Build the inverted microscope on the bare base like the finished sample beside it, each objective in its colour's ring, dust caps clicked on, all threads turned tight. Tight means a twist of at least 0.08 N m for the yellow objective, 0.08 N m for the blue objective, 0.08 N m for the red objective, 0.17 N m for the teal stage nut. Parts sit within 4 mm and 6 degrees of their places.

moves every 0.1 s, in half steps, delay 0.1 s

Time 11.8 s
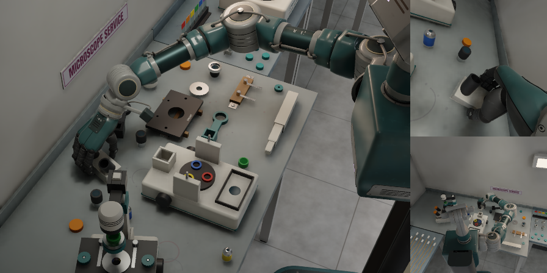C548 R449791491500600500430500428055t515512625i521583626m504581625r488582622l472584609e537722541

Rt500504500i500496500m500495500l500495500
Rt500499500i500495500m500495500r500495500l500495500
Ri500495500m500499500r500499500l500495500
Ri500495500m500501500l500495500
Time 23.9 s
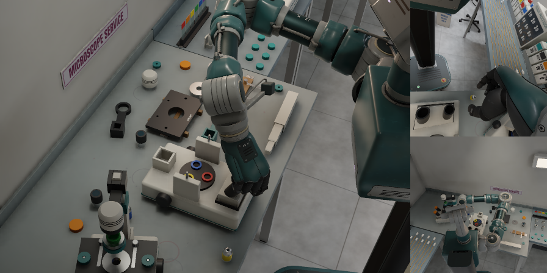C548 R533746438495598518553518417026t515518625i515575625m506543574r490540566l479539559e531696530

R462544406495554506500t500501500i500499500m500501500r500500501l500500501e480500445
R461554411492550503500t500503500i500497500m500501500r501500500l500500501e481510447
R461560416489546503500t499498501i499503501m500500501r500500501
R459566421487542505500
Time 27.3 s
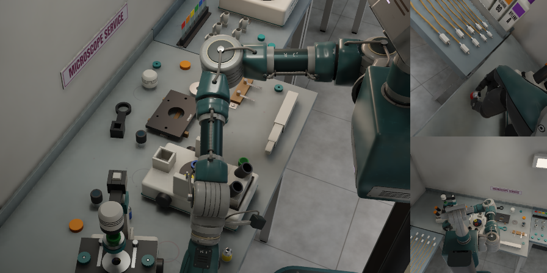C548 R514791401500600500484500401006t515532623i515563624m506544565r490540558l479540553e523717502

hold
R501500501t502514496i501486495m500501499r499501499l500501499
hold
hold
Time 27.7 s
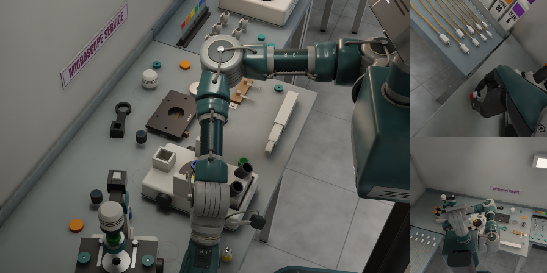C548 R514791401500600500484500401007t515532623i516563625m506544563r490541557l478541551e523717503

Rr500502500
hold
R501494499
R501486499
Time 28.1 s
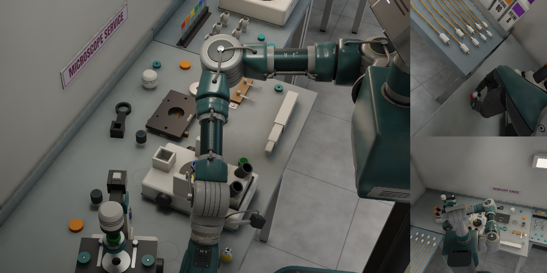C548 R514791401500600500484500401007t515532624i515562624m506545563r490543556l478541551e523717503

R503468500500502500500
R503448503503504500500
R500428517506510500500
R500418535508518500500
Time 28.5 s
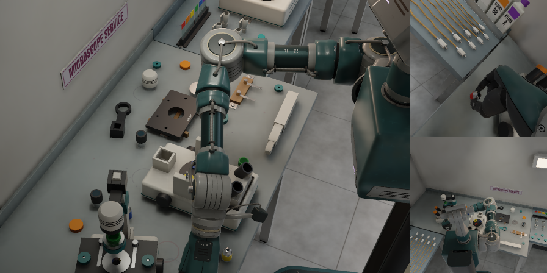C548 R514784401500600501482501402007t515532624i515562624m506545563r490543556l478541551e523714504

R496418557510526498500e508424544
R494424574513530498500
R493432587511534500500
R496442592510534501500
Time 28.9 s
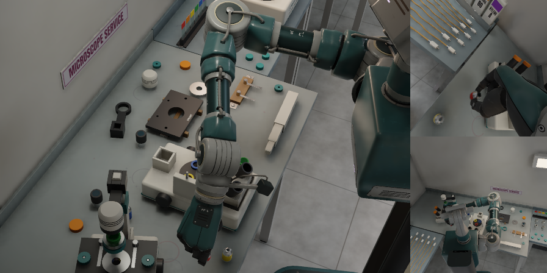C548 R513768414502600508464508407007t516532624i515562624m506545563r490543556l478541551e524699512

R497448596509536503500
R500456596507536504500
R503462596504538504500e543464577
R507470595502538504500e548472578
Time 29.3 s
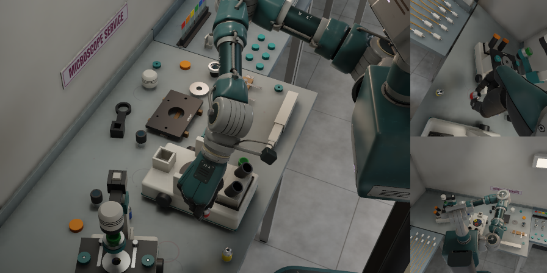C548 R513757434502599511441511420007t516532624i515562624m506545563r490543556l478541551e531690528

R508480593500538506500e550482575
R510490589499536504500
R509500580496536504500
R511510576493536504500
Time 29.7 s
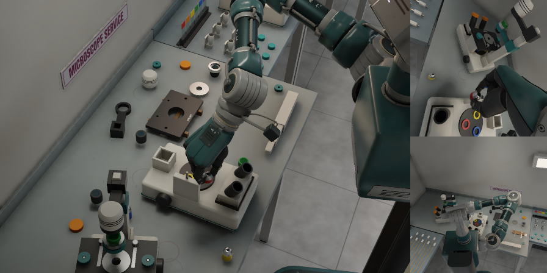C548 R514754453502600509422507438007t516532624i515562624m506545563r490543556l478541551e541686543

R509526569490534505500
R507542562490534505500
R504554548492528503500e531544537
R504556531493520502500e521542525
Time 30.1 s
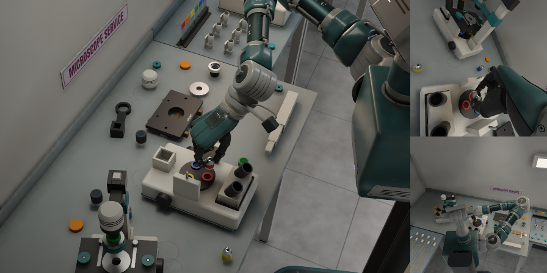C548 R516760468500600502409501458007t516532624i515562624m506545563r490543556l478541551e551693556

R502548516496512502500e510536515
R500536506e503530506
R500522500e500514503
hold
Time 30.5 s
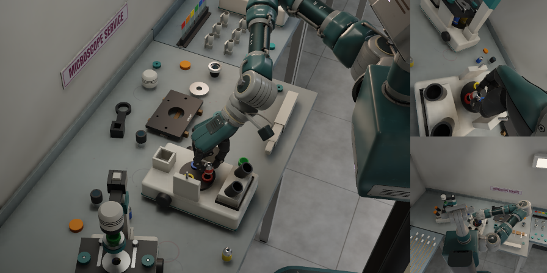C548 R515769471500600500406499465007t516532624i515562624m506545563r490543556l478541551e553700560

hold
hold
R501500499
R500504500499500501500
R499508499499498501500
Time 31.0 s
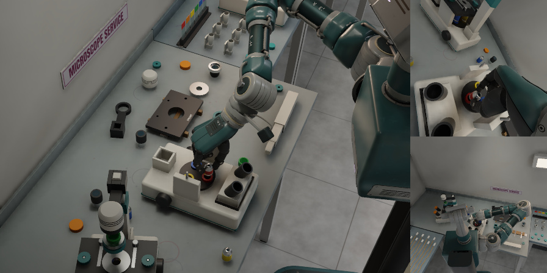C548 R515770471499600500406499465007t516532624i515562624m506545563r490543556l478541551e553701559

R500510500
R501510499
R503508497
R501506496
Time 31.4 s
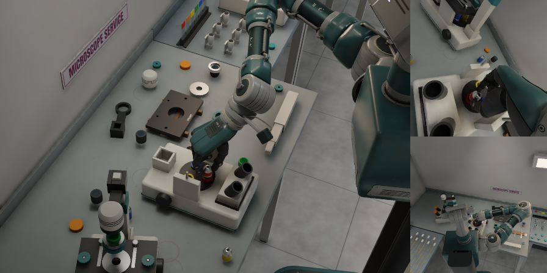C548 R515772471499600499407499464007t516532624i515562624m506545563r490543556l478541551e554702560

R501504496
R501506499
R501506499
R501506499
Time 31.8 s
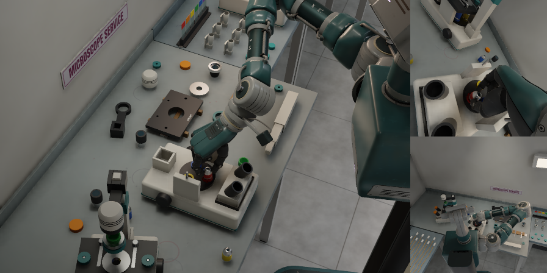C548 R515774471499600499407499464007t516531624i515562624m506545563r490543556l478541551e553703560

R501498499t500514496r500500499
R501498499
hold
hold
hold
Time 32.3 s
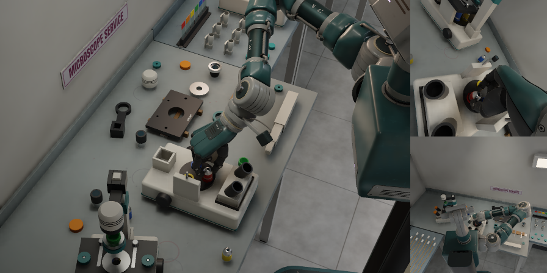C548 R515773471499600499407499464007t516531624i515562624m506545563r490543556l478541551e553704560

hold
Rt501515495i502486495m500500501r500500501
Rt500500499i500500499m500500502l500500501
Rt499495500i500505500m500500503r500499502l500499502
Rt496496500i504504500r500499502
Rt490500500i509500500m500500502r500499502l501499502
Rt487504500i512496500m500500502r500500502l501500502
Rt489506500i511494500
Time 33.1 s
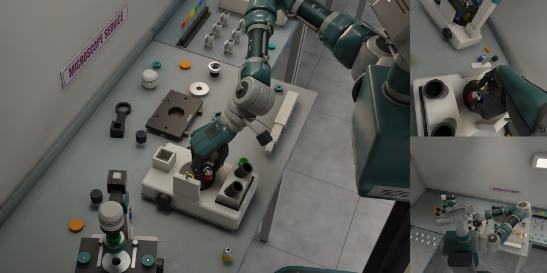C548 R515773471499600499407499464013t511528624i520566624m506545566r490541559l478540553e553704560

Rt497508500i504492499m500500502r500500501
Rt506513499i496488497r500500501l500500501
Rt512516497i492484495
Rt515511498i493487496r500500501
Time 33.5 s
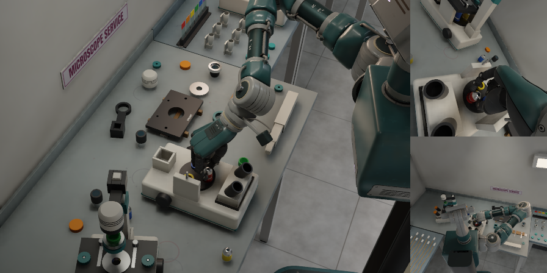C548 R515773471499600499407499464000t503536624i528557624m506545568r490542560l478540554e553704560

Ri494488495
Rt514511497
Rt513514496i495487494m500500501
Rt513515494i495486493
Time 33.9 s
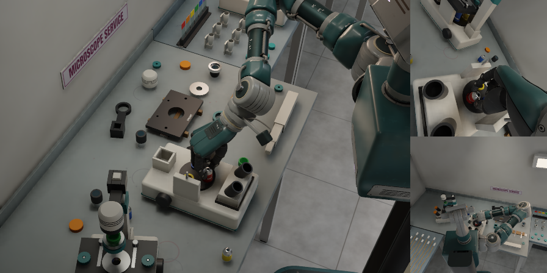C548 R515773471499600499407498464003t507534625i525559625m506545568r490542561l478540555e553704560

Rt512516494i495485493l500500501
Rt511518493i496484493
Rt510519493r500500501
hold
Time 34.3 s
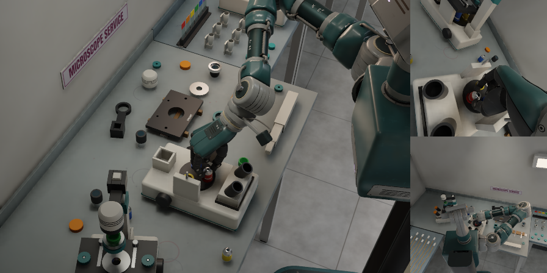C548 R515773471499600499407498464006t512531624i519561624m506545569r490542561l478540556e553704560

R503500497t503500499i498501500
Rt502497499i498503500
Rt502496499i499505500
Rt499497500i501503500
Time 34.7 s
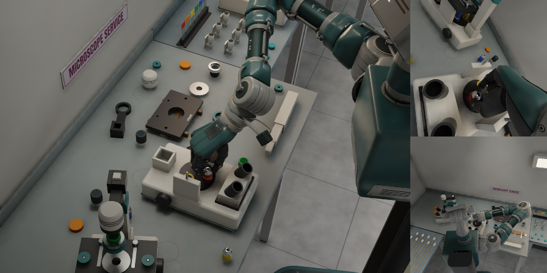C548 R515774471499600499407499464010t516530624i515564625m507545569r490542562l478540556e553704560

Rt492499500i506501500
Rt487503500i512497500
Rt486507500i513494500
Rt492508500i507493499
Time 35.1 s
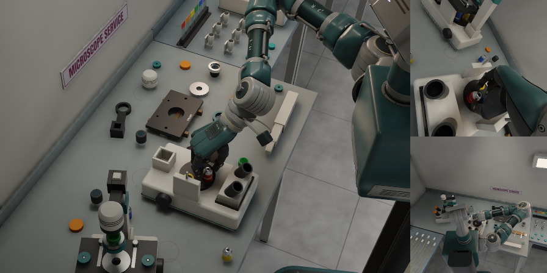C548 R515774471499600499407499464012t509528624i522566625m506545569r490542562l478540556e553704560

Rt502511499i499490498
Rt511515498i494485496
Rt513516497i493484495
Rt515510498i494488495
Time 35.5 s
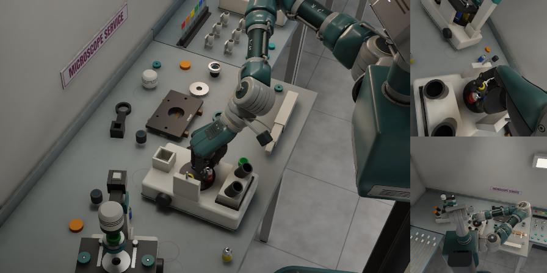C548 R515774471499600499407499464000t503537624i528557624m506545569r490542562l478540556e553704560

Rt514511497
Rt514512497i493487494
Rt514514495
Rt513515494i494486493
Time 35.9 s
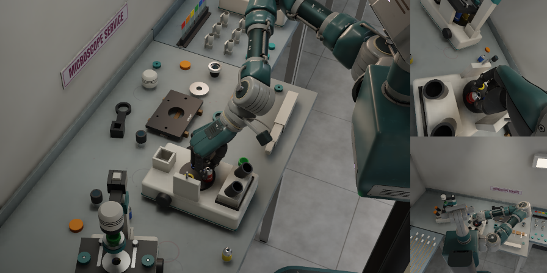C548 R515773471499600499407498464002t507534624i525558625m506545569r490542562l478540556e553704560

Rt512517493
Rt511519493
Ri500483494
Rt508520493
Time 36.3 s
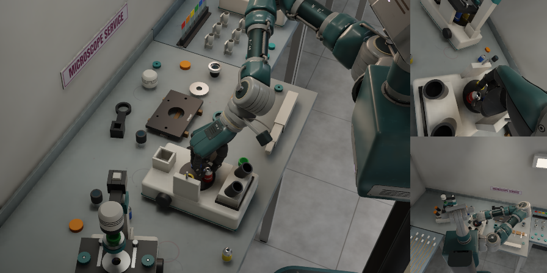C548 R515774471499600499407498464007t513531624i518561625m506545569r490542562l478540556e553704560

Rt503499500i498502500
Rt503495500i498505500
Rt501496499
Rt495498499i503502499
